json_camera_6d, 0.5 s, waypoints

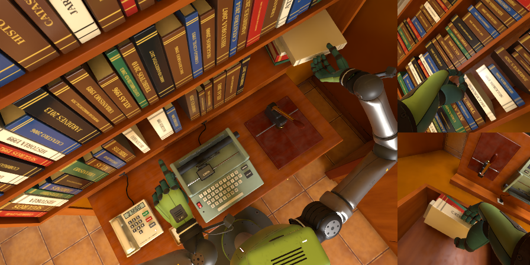R 441 -276 925, -33 -89 31, 5 31 95, 48, tips 15 15 125, 21 78 126, 4 79 125, -12 79 122, -27 81 109. L -92 133 762, -40 -47 79, 36 71 60, 0, tips 33 -78 95, 29 -110 121, 5 -40 64, -10 -38 59, -22 -37 55. Camera 2252, -6 -31 -95
{"right": {"position": [0.441, -0.276, 0.925], "rotation": [0.943, -0.328, 0.058, 0.050, 0.309, 0.950], "gripper": 0.048, "thumb": [0.015, 0.015, 0.125], "index": [0.021, 0.078, 0.126], "middle": [0.004, 0.079, 0.125], "ring": [-0.012, 0.079, 0.122], "little": [-0.027, 0.081, 0.109]}, "left": {"position": [-0.092, 0.133, 0.762], "rotation": [0.844, -0.523, 0.119, 0.357, 0.713, 0.603], "gripper": 0.000, "thumb": [0.033, -0.078, 0.095], "index": [0.029, -0.110, 0.121], "middle": [0.005, -0.040, 0.064], "ring": [-0.010, -0.038, 0.059], "little": [-0.022, -0.037, 0.055]}}

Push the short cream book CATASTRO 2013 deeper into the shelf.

{"right": {"position": [0.425, -0.327, 0.939], "rotation": [0.944, -0.326, 0.057, 0.048, 0.305, 0.951], "gripper": 0.048, "thumb": [0.014, 0.015, 0.125], "index": [0.021, 0.079, 0.126], "middle": [0.005, 0.078, 0.125], "ring": [-0.012, 0.079, 0.122], "little": [-0.027, 0.081, 0.109]}, "left": {"position": [-0.092, 0.133, 0.763], "rotation": [0.844, -0.523, 0.119, 0.357, 0.713, 0.603], "gripper": 0.000, "thumb": [0.033, -0.079, 0.095], "index": [0.029, -0.110, 0.121], "middle": [0.005, -0.040, 0.064], "ring": [-0.009, -0.038, 0.058], "little": [-0.021, -0.037, 0.055]}}
